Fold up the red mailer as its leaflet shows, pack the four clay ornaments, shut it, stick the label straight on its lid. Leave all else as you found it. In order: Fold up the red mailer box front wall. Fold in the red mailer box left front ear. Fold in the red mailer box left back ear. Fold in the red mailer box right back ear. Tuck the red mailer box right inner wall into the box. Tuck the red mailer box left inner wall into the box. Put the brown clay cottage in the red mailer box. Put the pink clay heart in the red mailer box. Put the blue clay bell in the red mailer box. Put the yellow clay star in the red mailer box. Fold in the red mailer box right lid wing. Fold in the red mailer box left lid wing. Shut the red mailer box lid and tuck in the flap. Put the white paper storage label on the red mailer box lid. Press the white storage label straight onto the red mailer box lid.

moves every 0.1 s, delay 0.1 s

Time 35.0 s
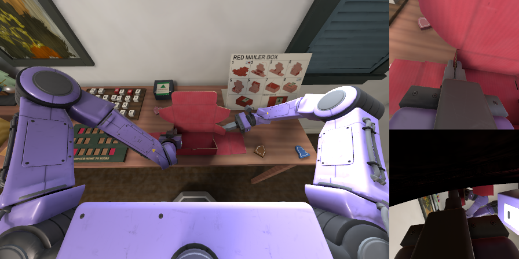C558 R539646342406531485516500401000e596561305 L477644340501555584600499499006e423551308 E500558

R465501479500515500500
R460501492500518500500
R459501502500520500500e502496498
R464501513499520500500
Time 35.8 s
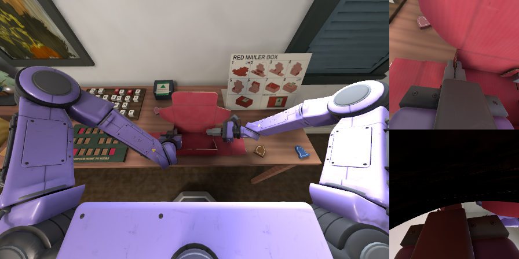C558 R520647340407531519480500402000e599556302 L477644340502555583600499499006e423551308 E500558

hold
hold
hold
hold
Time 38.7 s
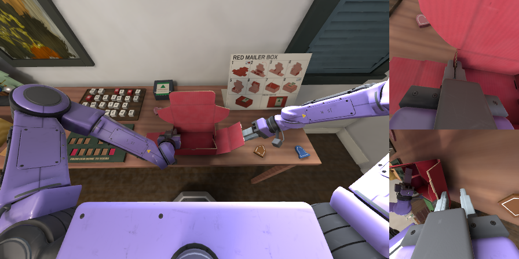C558 R557636325436577501577564499030e599523281 L477644340504555583600496498006e411561306 E500558

Re497492490
Re525507490
Re535514490
Re538517491
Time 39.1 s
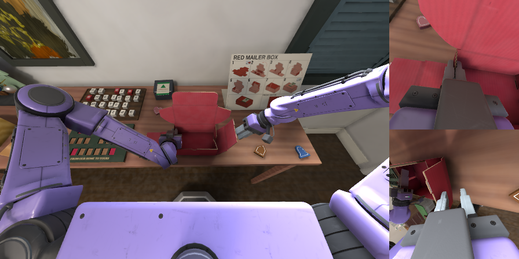C558 R551632325447585500585553499030e594517278 L478644340502555583600499498006e413561307 E500558

Re537519491
Re536521491
R497500503500500499530e530520492
R482495503500500493500e501502501
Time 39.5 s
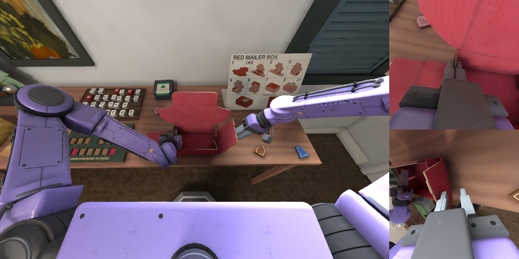C558 R551632325447585500585553499030e605523275 L478644340502555583600499498006e412561307 E500558

R464491503500500488500
R450494502500500488500
R445502501
R451512500
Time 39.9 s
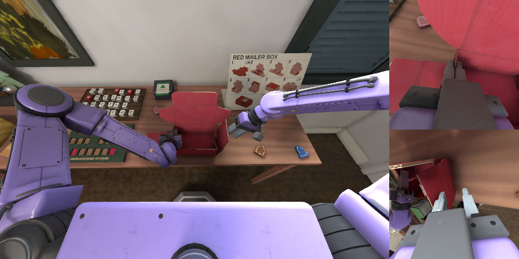C558 R542629326456590500590544499054e600521278 L477644340502555583600499498006e412561307 E500558

R460519501500500499500
R469521501500500498500
R476520501500499494500
R484518501500499489500
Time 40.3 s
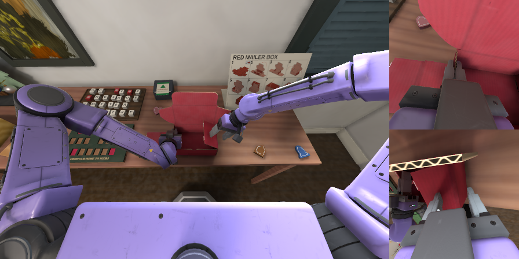C558 R528634326459591501591541498060e587520286 L477644340502556583600499498006e412561306 E500558

R490517501500500484500
R495517501500500482500
R498518502500500482500
R500519502500500484500
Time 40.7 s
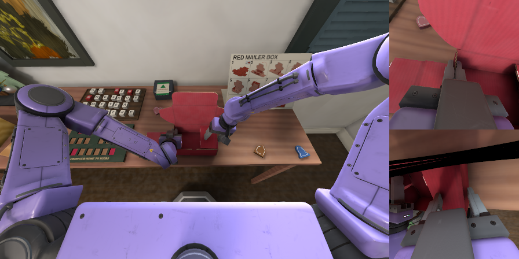C558 R524639325473596500596527499060e571518289 L478644340502555583600499498006e412561307 E500558

R501520502500500484496
R503521501499500484500
R505522501499500485490
R507521501500500489500
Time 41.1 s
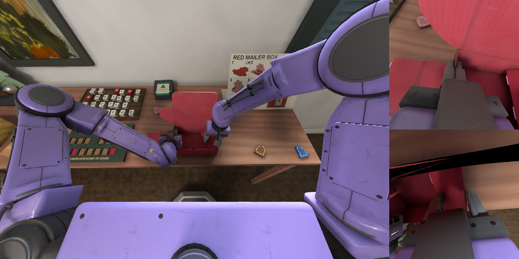C558 R524645326490600500600510499056e554519289 L478644340502555583600499498006e413561307 E500558

R508520501500500494488
R511515501
R511512501500499499490
R510506502500499500463
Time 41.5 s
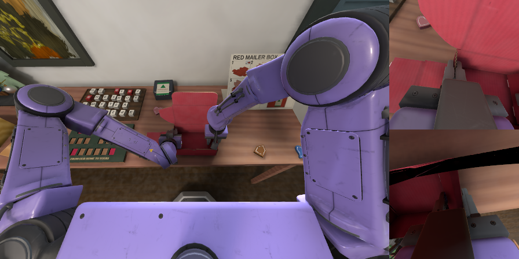C558 R527650325500600500600500498037e546522290 L478644340502556583600499498006e412561307 E500558

hold
R502504502
hold
hold
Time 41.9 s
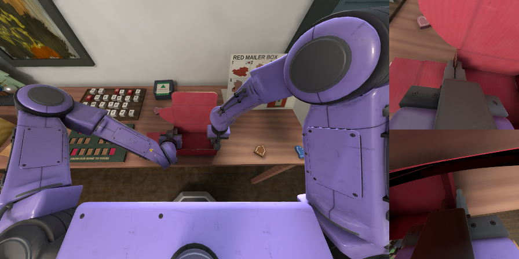C558 R529651326500600500600500499013e547522291 L477644340502556583600499499006e413561307 E500558

R501503502499500500497
R501504502
R500506502499500500497
R500509502500500500506
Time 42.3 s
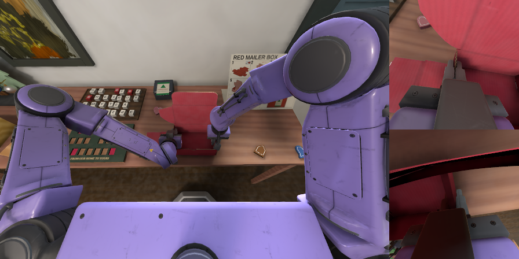C558 R530651326500600500600500498013e547522290 L478644340502556583600499499006e413561307 E500558

R500511502
R500513502
hold
R501513502499499500500
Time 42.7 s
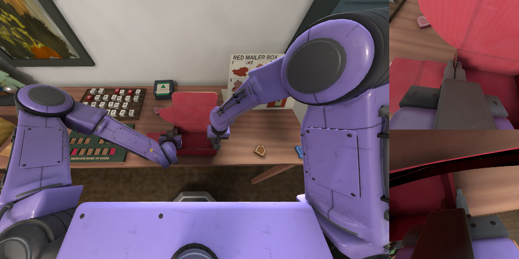C558 R529651326500600500600500498014e547522291 L478644341502555583600499499006e413561307 E500558

hold
hold
hold
hold
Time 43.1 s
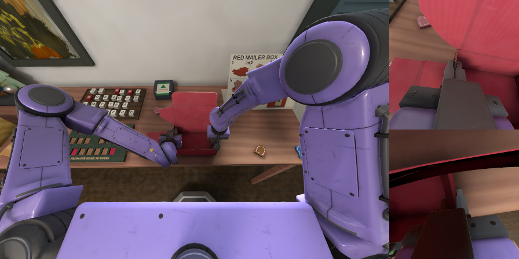C558 R530652326501600501600499499014e546523291 L478644341502555583600499499006e413561307 E500558

hold
R501508501499500500490 L500506503499500501534
R501506501 L500503503
R501505501 L499499503
L499496502499499501500
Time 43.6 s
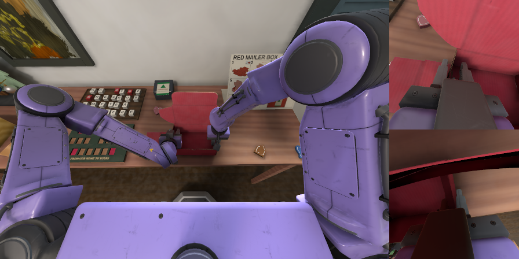C558 R530652326501600501600499499013e546523291 L478645340502557582600499498040e413561307 E500558

L500497497489499501500
L501500491476500501500
L502503485466500501500
L505504483462501500500e490477488
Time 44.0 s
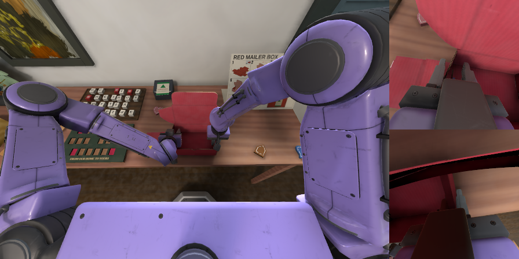C558 R530651325501600501600499499013e546522290 L477644339501565576600500499040e411557305 E500558

L514503485466503496500
L523502490473505491500
L528500498481507487500
L529499505488507486500
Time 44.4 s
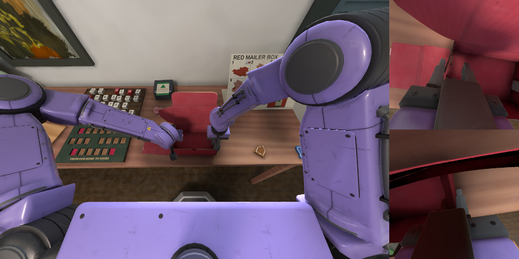C558 R530652325501600501600499499013e546522290 L480645334504588547600497497041e408551302 E500558

L525499513493506488500
L520499518497504491500
L513500517
R500505500 L507500511500501497500
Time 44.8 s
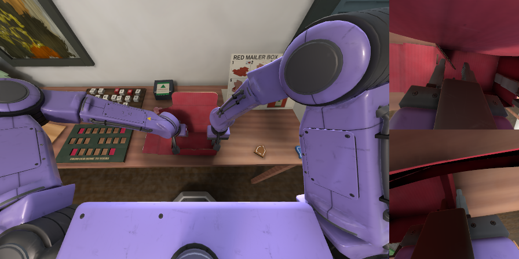C558 R530652325501600501600499498013e546522290 L489644336519591536598483492041e407553302 E500558

hold
hold
hold
hold
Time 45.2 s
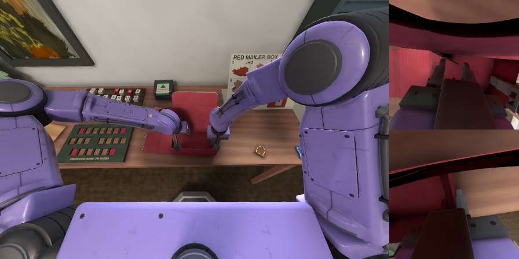C558 R530652326501600501600499498013e546522290 L490644338521591536598481491040e407554302 E500558

hold
L500501502
L500502502
hold
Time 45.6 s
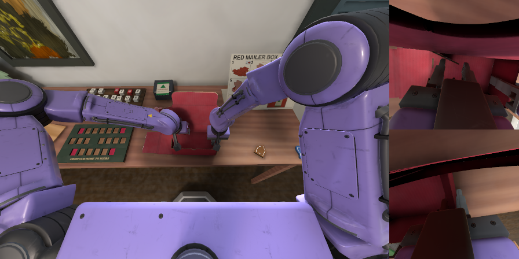C558 R529652326501600502600499498013e546522290 L490644339521591536598481491040e407554302 E500558

hold
hold
L497488491496501496500
L493475482493503492500e471495479
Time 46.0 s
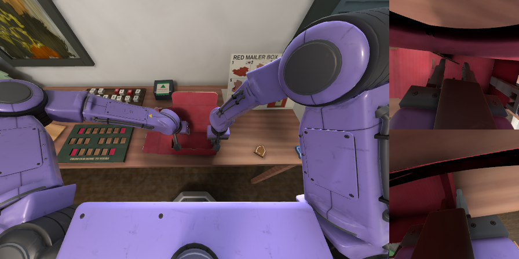C558 R529652326501600502600499498013e546522290 L490644339521591536598481491040e407554302 E500558

L490461479489504488500e457494468
L486457483488505485500
L471467488488505484500
L453482492489504485500
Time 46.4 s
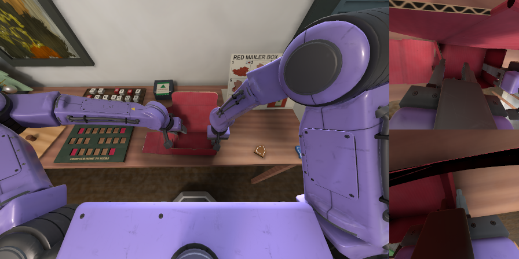C558 R530652326501600502600499498013e546522290 L486633333534591525594468490040e396553294 E500558

L439495494490503485500
L432502495490503486500
R500505499498500502500 L431506494491503486500
R501505499498499504500 L430509494491503486500
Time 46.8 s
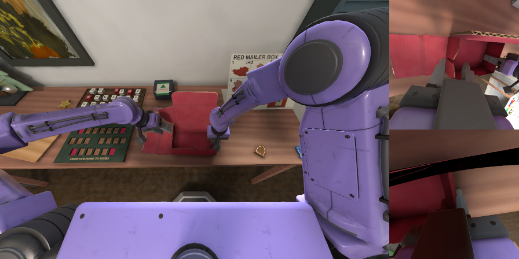C558 R530652326501600502600499498013e546522290 L468630331549586514587452491040e379560276 E500558

R501505499498499506500 L431513494491502486500
R501505499498499507500 L431515494491502486500
R501505500498500507500 L433519495491502487500
R501505500498500507500 L438523495491503488460
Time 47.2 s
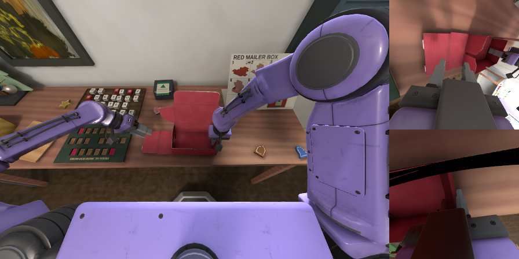C558 R530652326495600502600505499013e550522291 L446634329562579505579439494040e371569258 E500558

R501504500498500507500 L456536496493502490500
R501504500498500506500 L478545498496501492500
R501504500498500505500 L508537498
L529518499e504501517
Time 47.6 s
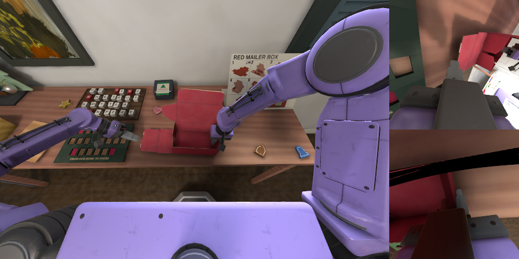C558 R530651326488599502599512499013e557522292 L433645328570571498571430498000e370572255 E500558

R500505499498500499500 L537492499e502498510
R500505499498500495500 L535473499500500501500e500497502
R499505499498500492500 L531464500500500505500e499494500
R499505499498500491500 L530465500500500510530
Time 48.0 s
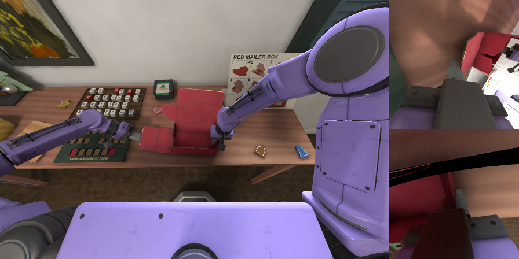C558 R530651326490599502599510499013e557522292 L443643327570571498571430498000e371571259 E500558

R499505499498500492500 L533470500500500516500
R499505499498500493500 L538475500500500520540
L546479499500500522530
L552483499501500522500
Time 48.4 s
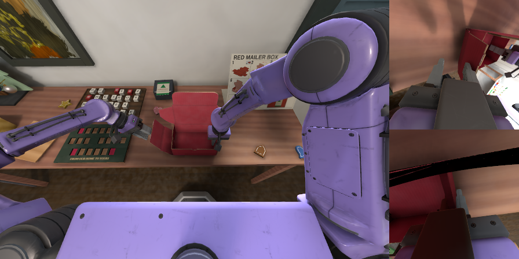C558 R530652326500600502600500499013e548522290 L454633327557582498582443498059e372567263 E500558

L555491499501500516500e531469552
L555500499e532478548
L548511499e529489540
L540518500501500501500e525495533
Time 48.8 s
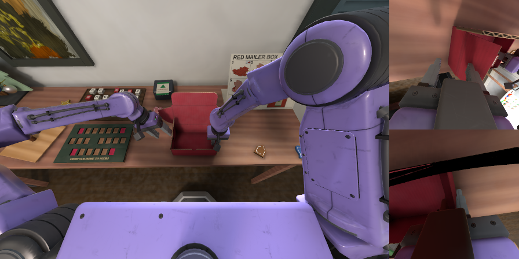C558 R529652325500600502600500499013e545522290 L471630326542591499591458497060e381557279 E500558

L531520504506500502500
L524518508512500505500
L516516511517499511500
L510514513520498515500
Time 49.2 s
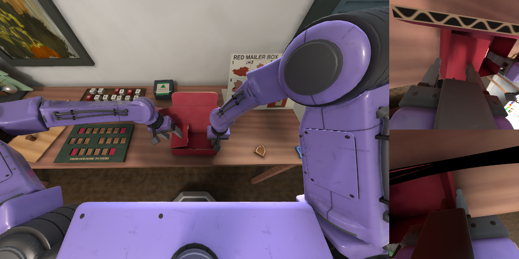C558 R530652326501600502600499499013e546522290 L481636327538592506592462494060e389555288 E500558

L505513515522496517500e532479521
L502513515523496516500
L501514515524495515500
L499516514523494514496
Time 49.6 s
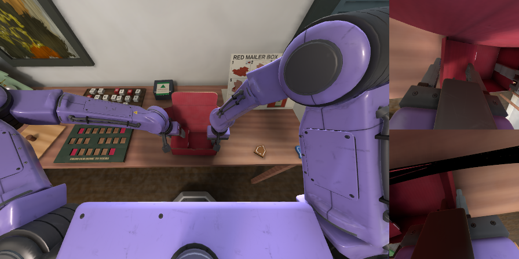C558 R529652326500600502600500498013e545522290 L482640331521593529598481491060e399549295 E500558

R500504499497499500500 L498517512522493513500
L496518510519493512491
L495518507513495509500
L493518505507497505490
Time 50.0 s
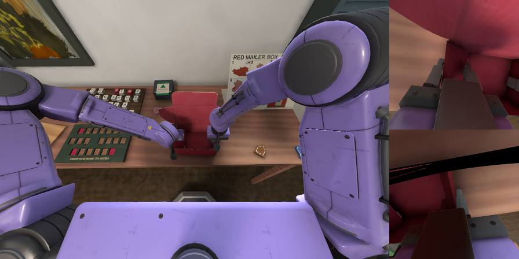C558 R529652326500600502600500498013e545522290 L482645334505586551600497495048e411548302 E500558

L489515503503499502488
R499504500 L489512502501500500490e491510499
L490507501500500500464
L492505501
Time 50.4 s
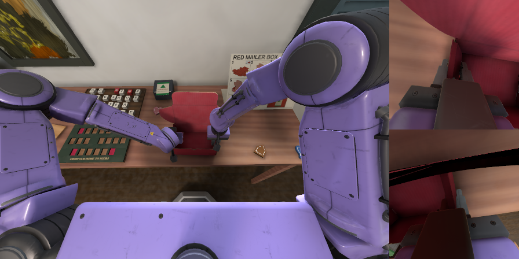C558 R530652326501600502600499498013e545522290 L479649335503583555600499496025e413550304 E500558

hold
hold
L500504501
hold
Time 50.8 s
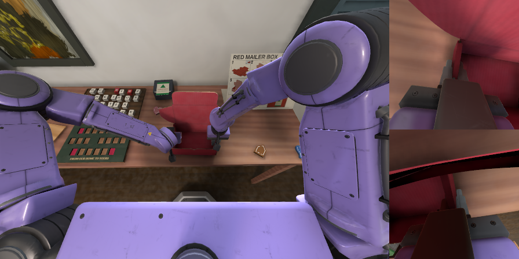C558 R530652326501600501600499498013e546522290 L477649336502583555600500497013e411550303 E500558

hold
L500504501499500500507
L500505501
L500508501
L500511501
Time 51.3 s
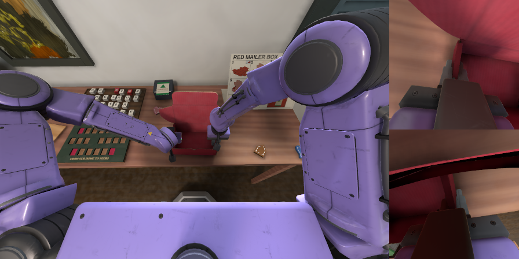C558 R530652326501600501600499498013e546522290 L477649336501583555600500497013e411550303 E500558

L500514501
L500516501
L500517500498500500507
L500517501
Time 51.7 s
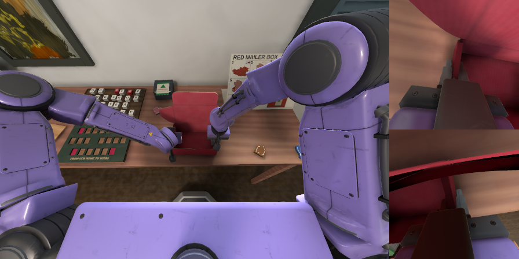C558 R530652326501600501600499498013e546523291 L477649336501583555600500497014e412551304 E500558

hold
hold
hold
hold
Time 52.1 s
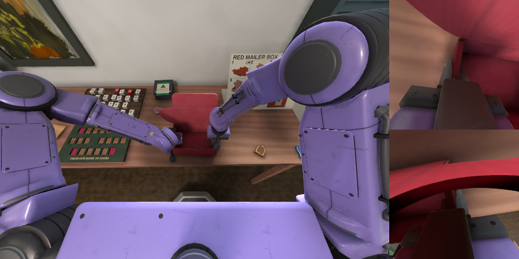C558 R530652326501600501600499498013e546523291 L477651336501584554600501497014e412551305 E500558

R499504500498499500527 L500511502501501499526
R499503500 L500510502
R500498502 L499506502502500500500
R500490502 L498500503501500501500
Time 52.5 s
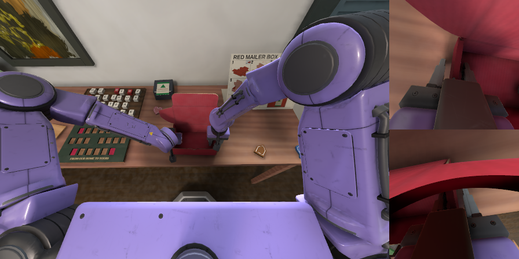C558 R529652325501600500600499498040e546523291 L478651335502585553600499497040e412551304 E500558

R500474501500500501500 L498484501495499501500
R500458501 L498465500487499501500e489471484
R500447500 L499446497479499501500e485463477
R503445499500501500540 L497439492475500500540e481467474
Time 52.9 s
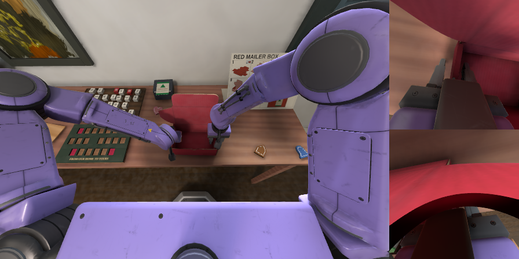C558 R530646325500600500600500499040e548519286 L477647334501588548600501497040e411547301 E500558

R522461495500502500540 L478453491478501499540e468481469
R544479493501503500527 L455473493485501499536e452498463
R561495490501504500500 L435489494490501499500e441512455
R568503489502504499500 L427497495493500499500e441521451
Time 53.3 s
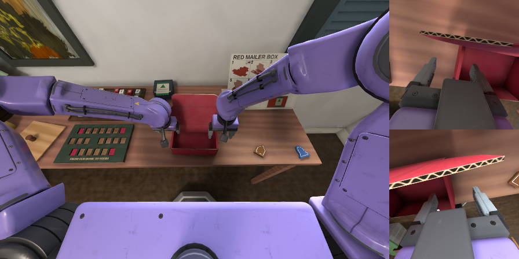C558 R535632324500600501600500497085e555510278 L471632333500596527600501497085e401540292 E500558

R570508488502505499500 L431499501494500500500e451523456
R572511488502506499500 L441500512495500500500
R572513489502506499500 L459501532495500500500
R573514490503506499500 L475501550494499500500
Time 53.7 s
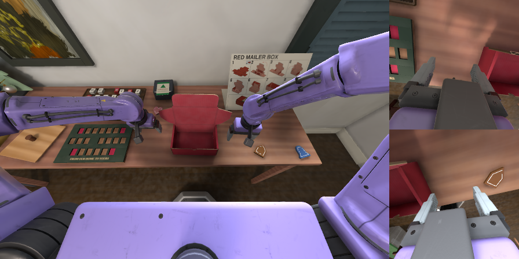C558 R557633321500600503600500492085e567508275 L449631334501598520600500497085e385547279 E500558

R573515489503506499500 L489501564494499501500e527500535
R570514489503506499500 L498500572494500501500e537501544
R551510491 L504499575495500500500e543507548
R529506495 L507498577496500500500e548512548
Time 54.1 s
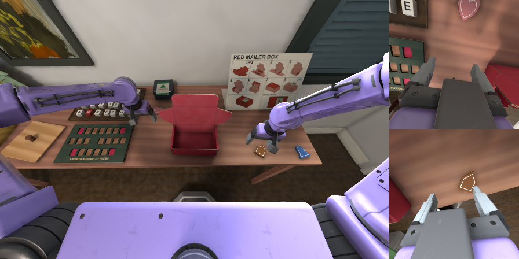C558 R580637317500600506599501485085e579509273 L443632351500599513600500497085e390547286 E500558

L510497577496500500500e554518547
L511497574497500499500e557524544
L510498553498500499500
L507498529
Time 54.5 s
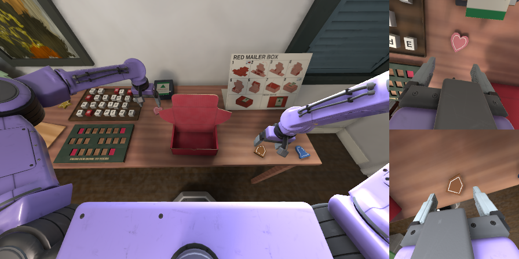C558 R587639316501600507599500483085e583510273 L445631376500600507600501497085e407552301 E500558

L504499511
hold
hold
R500500500
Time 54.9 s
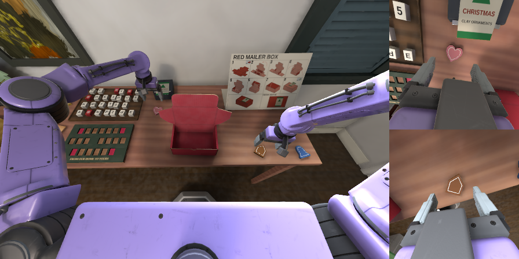C558 R587639316501600507599500483085e582510273 L447631383500600506600500497085e414555305 E500558

hold
hold
L500499499
L499498498
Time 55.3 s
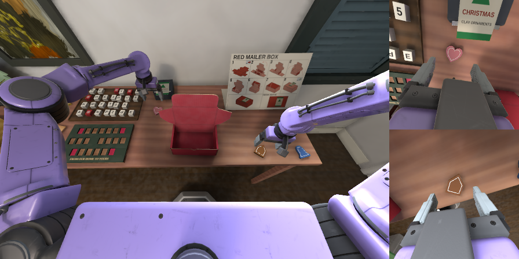C558 R587639316501600506599500483085e582510273 L447631383500600507600500497085e414555305 E500558

hold
hold
hold
hold
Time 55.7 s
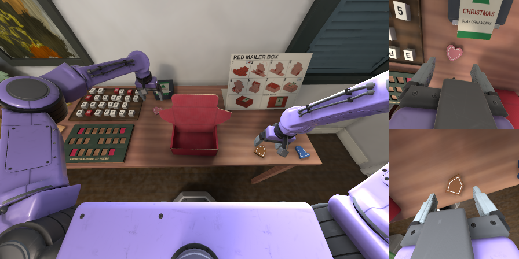C558 R587639316501600507599500483085e582510273 L447630383500600507600500497085e413555305 E500558

R500510499500514500495 L501512501500504500495
R501520498500528500500 L501525502500507500500
R501529498500539500500 L501536502500507500495
R501531498501541500495 L500539502
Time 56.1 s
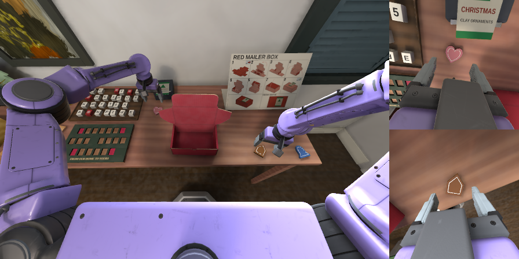C558 R587642316502600506594500467080e581511276 L447634383501600507600500493075e413556306 E500558

R501529498501530500500 L500540501
R501526498501517500495 L500538499
R501520499 L500534499e503519503
R500515499500502500497 L500528500e503519504
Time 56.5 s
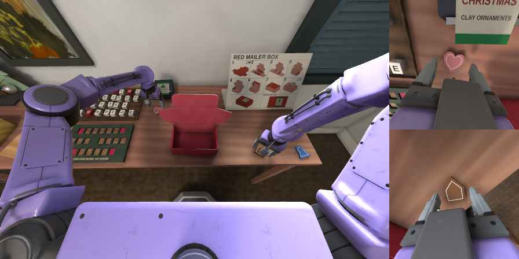C558 R587652315504600506579500439070e577517285 L447647383501600507600500490075e415562307 E500558

R500509500 L500522500
L500516500
L500509500
R500501500500500500495 L500504499500500500495
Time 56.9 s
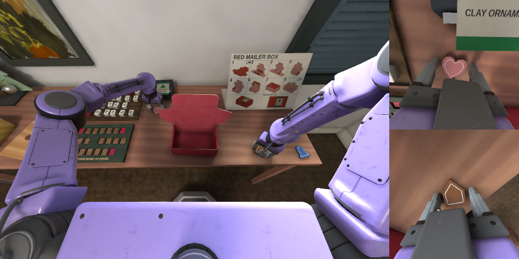C558 R587655315504600505578500438067e577520288 L447654383501600507600500491075e416567308 E500558

R500500500
R499500500500500500495
L500500500500500500495
R500500500500500500495
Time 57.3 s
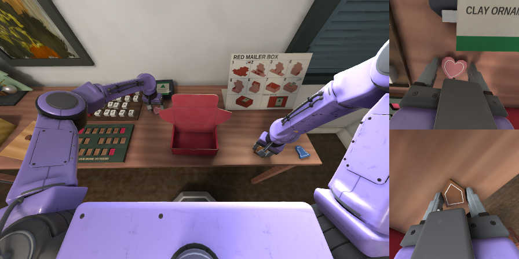C558 R587655315504600505578500438057e577520289 L447655383501600507600500491065e416568308 E500558

L500500500500500500495
R500500500500500500495
L500500500500500500495
R500500499500500500495
